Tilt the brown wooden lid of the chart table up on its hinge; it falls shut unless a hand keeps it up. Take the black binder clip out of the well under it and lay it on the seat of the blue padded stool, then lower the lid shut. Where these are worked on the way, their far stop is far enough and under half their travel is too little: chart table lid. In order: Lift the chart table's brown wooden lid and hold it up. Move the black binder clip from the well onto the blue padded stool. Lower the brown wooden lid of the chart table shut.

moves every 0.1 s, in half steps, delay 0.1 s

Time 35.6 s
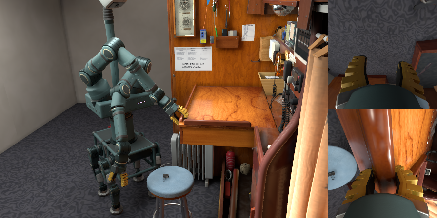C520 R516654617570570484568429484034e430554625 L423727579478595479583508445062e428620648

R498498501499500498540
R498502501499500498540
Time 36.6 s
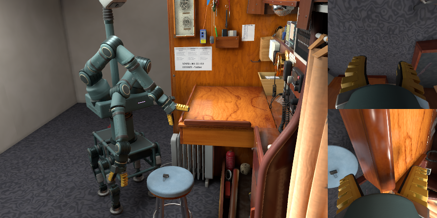C520 R513651617567573485571431484087e428549627 L422727579478595479583508445062e428620648

R459414509505500523500
R467428507505500516500
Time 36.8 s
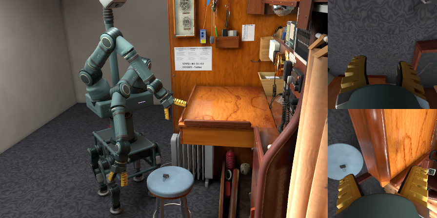C520 R509643618560579486577439483087e427539636 L422727579478595479583508445062e428620648

R477446505505500511500
R487472501
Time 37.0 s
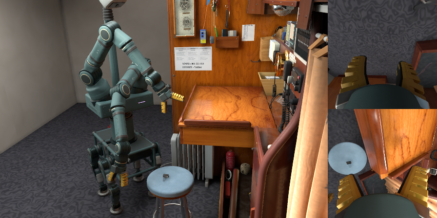C520 R505635619555582487580443482087e424532643 L422727579478595479583508445062e428620648

R496488500
hold
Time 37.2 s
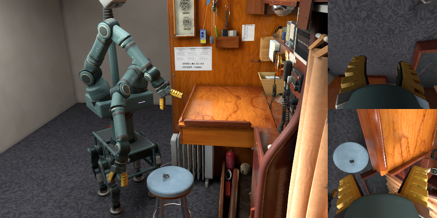C520 R504631620553584488582446481087e423529646 L422727579478595479583508445062e428620648

hold
hold
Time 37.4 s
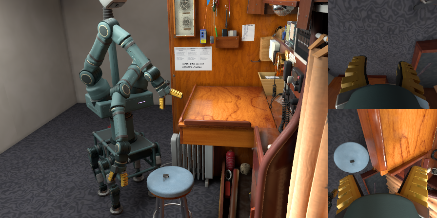C520 R504631620553584488582446481087e423529647 L422727579478595479583508445062e428620648

hold
hold
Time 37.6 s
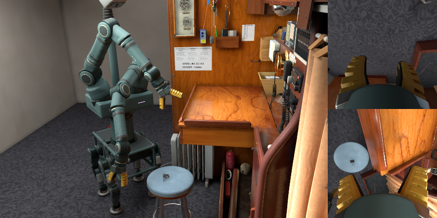C520 R504631620553584488582446481087e423529647 L422727579478595479583508445062e428620648

hold
hold
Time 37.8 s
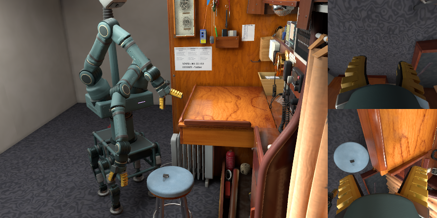C520 R504631620553584488582446481087e423529647 L422727579478595479583508445062e428620648

hold
hold
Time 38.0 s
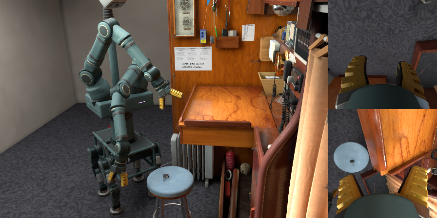C520 R504631620553584488582446481087e423529647 L422727579478595479583508445062e428620648

done
